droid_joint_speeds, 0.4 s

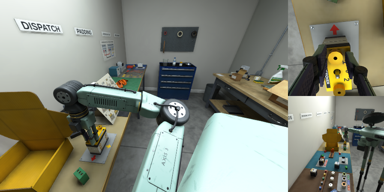R joints 80 104 -70 117 112 -100 -78, 605 -129 122, 0 0 -100, 87 49 0, 31. Torso joints 620. Base. Camera 216 -68 525, 57 -65 -50, -75 -66 0

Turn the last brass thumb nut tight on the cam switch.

[0.07, 0.22, -0.12, -0.01, 0.13, 0.20, 1.29, 0.90, -0.002, 0.000, 0.000, 0.000]
